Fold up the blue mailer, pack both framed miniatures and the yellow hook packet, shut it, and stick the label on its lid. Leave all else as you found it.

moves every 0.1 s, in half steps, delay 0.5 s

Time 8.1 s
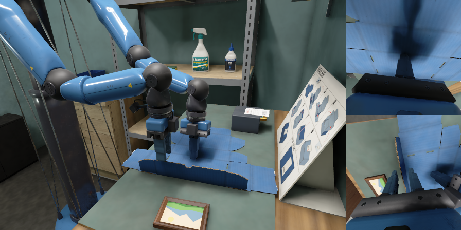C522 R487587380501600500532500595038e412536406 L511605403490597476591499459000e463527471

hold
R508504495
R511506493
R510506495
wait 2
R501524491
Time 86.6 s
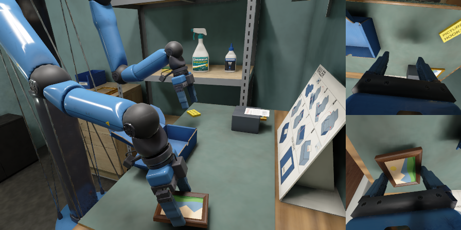C522 R500596345534594494517500599089e413530391 L513578462526595485551500586074e433550507

R491478598500442500500
R489482601500440500500
R489486601502440501500
R490498600502442501500
R489512597502442501500
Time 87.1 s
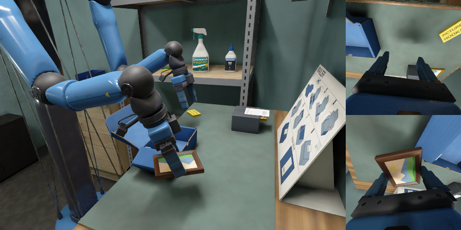C522 R497580366533594507480500598089e408537399 L513578462526595484551500586074e433550507

R489528594502444501500
R491538591501448498500
R493534569501460498500
R495516530
R499502506500496500500
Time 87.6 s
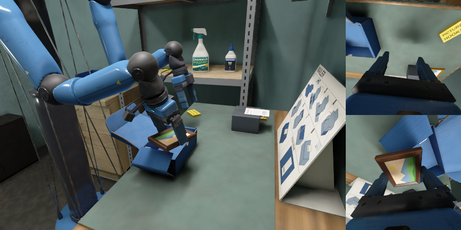C522 R494577394524594523431500572089e407539407 L513578462526595485551500586074e433550507

R498498499
hold
hold
hold
R505478461500524500500
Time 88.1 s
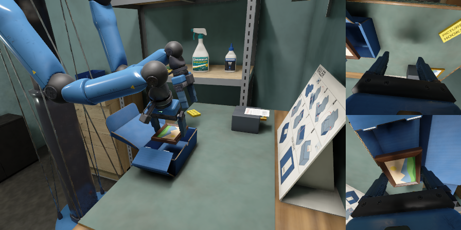C522 R492584413513594531408500539089e407540412 L513578462526595484551500586074e433550507

R510458419500548500500
R510460400500558500500
R510474396500560500500 L496500495500504500500
R511492394500562500500 L489500479504528500500
R512508397500562500500 L484502462509552501500
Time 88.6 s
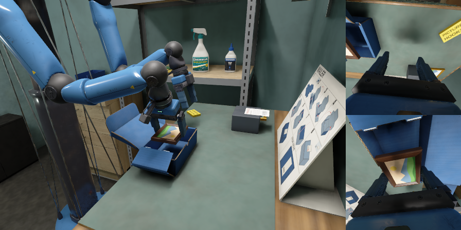C522 R492584413513594531408500539089e407540412 L513578462526595485551500586074e433550507

R512516397498562499500 L482502453511564502500
R512520397498560499500 L480502452509566501500
R511528399500560500500 L478502451509564501500
R508538404500558500500 L477504453511564502500
R508552411497554501500 L477502453511564502500
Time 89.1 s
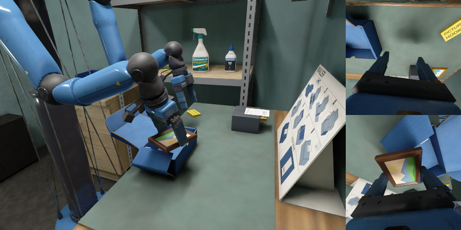C522 R495577387527594521441500581089e407539405 L512578460524596483558499581074e433550507

R508564418497548501500 L479502454509564501500
R508568434498538499500 L479502454509564501500
R506568449498530499500 L480504452508562503500
R502558473498518499500 L477510450508556503500
R500542493 L476520448505548503500
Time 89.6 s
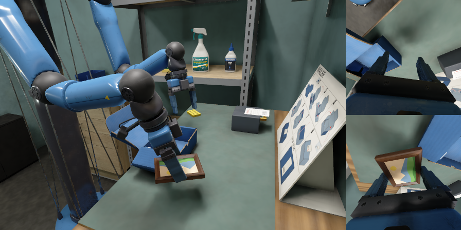C522 R498584359534594503494499600089e409535397 L506579447512598482595495532074e438548501

R498522503 L476538448500528504500
L477558450496508507500
L485566467494500506500
L494566487494498506500
L499564497
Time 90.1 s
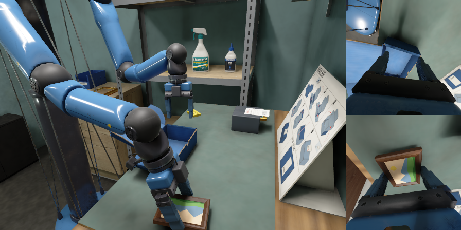C522 R500602342533594491528500596089e415528390 L501581433500599487596496473074e444545493

R500500500 L500560500497500501500
L498550499
L497536501
L499522502
hold
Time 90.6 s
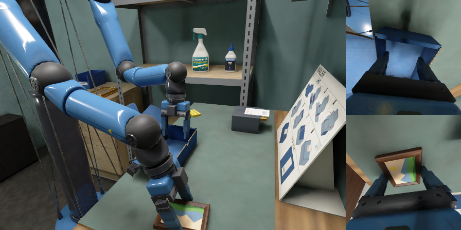C522 R500604343533594490528500596089e415528390 L496596422493599485592500461074e444544489

hold
hold
hold
hold
hold
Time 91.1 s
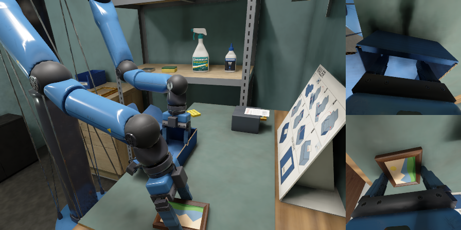C522 R499604343533594490527500596089e416528390 L496605422493598484592500460074e445543488

hold
R507504497
hold
R507502497
hold
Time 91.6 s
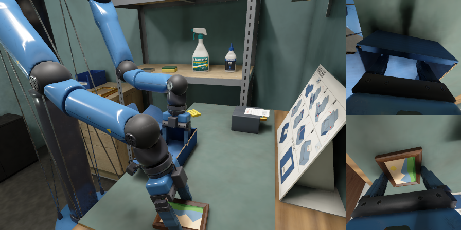C522 R499604343533594490527500596089e416528390 L496605422493599484592500460074e445543488

hold
R503502499502500501510
hold
hold
hold
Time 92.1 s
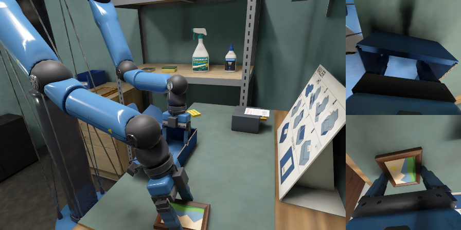C522 R500604343533594490527500596089e416527389 L496605422493599484592500460074e445543488

hold
hold
hold
hold
hold
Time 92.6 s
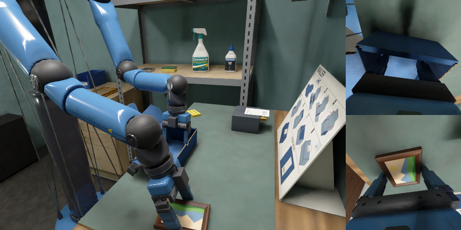C522 R500604343533594491527500596094e417527389 L496605422493599484592500460074e445543488

hold
R504484498501502506500
R500464500503504511480
R487458506504504512500
R470464514505504515500
R457474520505506515500
R449482525507506516500
R443494528506506518500
R443502528506506518500
R443506531507506516500
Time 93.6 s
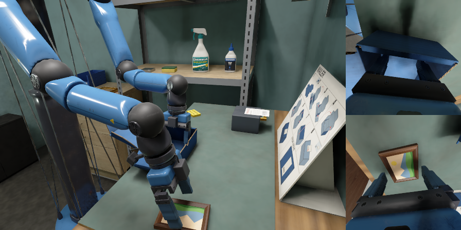C522 R499598343527596492530500596094e416527390 L496605422493599484592500460074e445543488

R443504531507506516500
R442504530506506518500
R447504528507506516500
R469504516
R493502503502500504500
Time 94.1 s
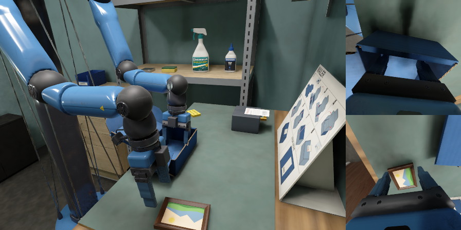C522 R484593351513599495535500594074e409535395 L496605422493599484592500460074e445543488

R503502499
hold
hold
R515510514499480502500
R527514529500460500500
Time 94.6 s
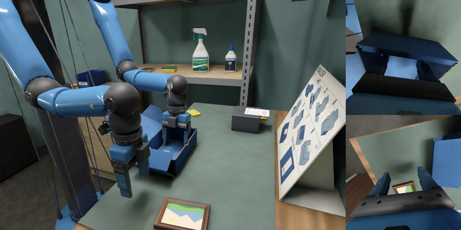C522 R469593358501600500539500592074e401540400 L496605422493599484592500460074e445543488

R531498529503454499500
R530478523504454500500
R529474530512448500500
R525478536518444502500
R522484544518446504500
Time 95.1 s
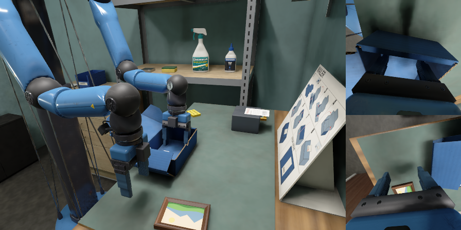C522 R470594360500600500534500594074e402540400 L496605422493599484592500460074e445543488

R519492552516454505500
R517504555512468503500
R518514558506480501500
R518516554498486499500
R518514547490488496500
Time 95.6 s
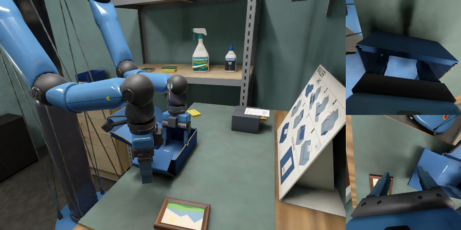C522 R477589369498600508486492599074e408537400 L496605422493599484592500460074e445543488

R514520530475490487500
R509526512460490477500 L498522499
R504524500453482473500
R503520492457474474500
R501522491467468477500
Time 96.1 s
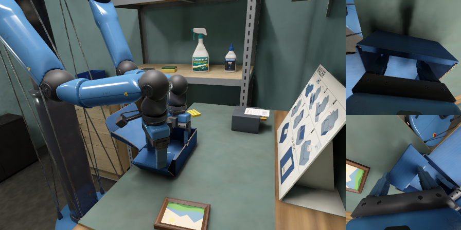C522 R481589384493599513458485590074e412536404 L496605422493599484592500460074e445543488

R501526491476464483500
R498536487485464491500
R496546483493466496500
R493552477494466499500
R490556470493466500500
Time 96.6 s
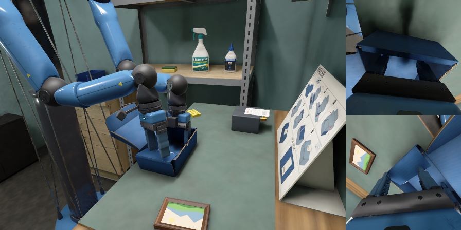C522 R483588389515597478447526580074e398544416 L496605422493598484592500460074e445543488

R488562467493476500500
R487566464492488502500
R486570461492492502500
R507508485502500501500 L506506487502500501500 B500500500
R507508485
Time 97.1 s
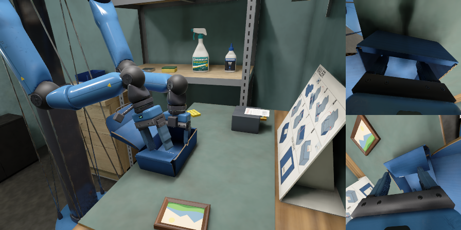C522 R485587392531592478428538558073e390548418 L496605422493598483592500461074e445543488

hold
hold
hold
hold
hold
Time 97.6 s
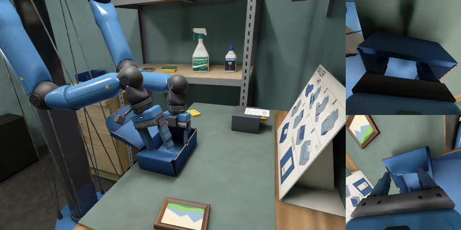C522 R485587392531594484423535553074e391548417 L496605422492598482592501461074e445543488

hold
hold
hold
R497512482498526503500 L500518500
R492514474500552507500 L502530501
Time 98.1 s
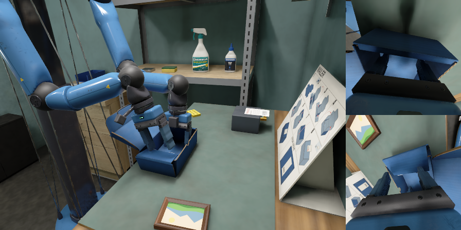C522 R485587392532593484423536552074e390548417 L496605421492598482592500461074e445543488

R494516472503560511500 L502532501
R492516474504560512500
R492516479510560511500
R493518481516558508500
R493518484522556506500
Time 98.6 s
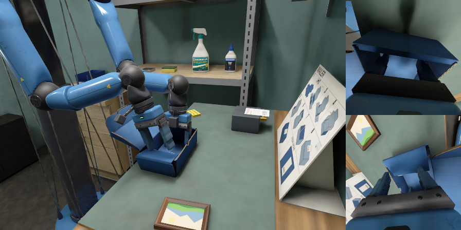C522 R485587391530594481426535558074e391547417 L496605421492598482592500461074e446543488

R495518485525550509500
R503520492532528508500
R509522496538502507500
R517516503526472504500
R523512509507452500500
